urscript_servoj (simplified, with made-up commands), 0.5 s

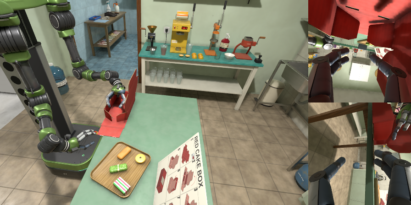R joints 50 -10 99 37 -96 -96, 413 -308 750, 64 73 -22, 17 15 97, 68, tips 0 -43 145, 12 42 147, -12 42 146. L joints -25 3 105 28 -45 -129, 516 -144 891, 2 -92 -40, 99 7 -11, 50, tips 0 34 145, 12 -33 147, -12 -33 146. Torso joints 547. Base. Camera 832 -905 1534, -7 79 -61, 99 12 4
right: servoj([0.8752, -0.1731, 1.7272, 0.6371, -1.6749, -1.6804])
right: rq_move(117)
right: set_thumb([0.000, -0.043, 0.145])
right: set_index([0.012, 0.042, 0.147])
right: set_middle([-0.012, 0.042, 0.146])
left: servoj([-0.4277, 0.0558, 1.8323, 0.4837, -0.7808, -2.2551])
left: rq_move(154)
left: set_thumb([0.000, 0.034, 0.145])
left: set_index([0.012, -0.033, 0.147])
left: set_middle([-0.012, -0.033, 0.146])
set_torso([0.547])
set_base([0.000, 0.000, 0.0000])

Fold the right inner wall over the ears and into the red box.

right: servoj([0.8690, -0.1059, 1.4894, 0.6821, -1.5637, -1.8584])
left: servoj([-0.5089, 0.1146, 1.7305, 0.4493, -0.7186, -2.1980])
left: set_thumb([0.000, 0.035, 0.145])
set_base([0.000, 0.000, -0.0002])
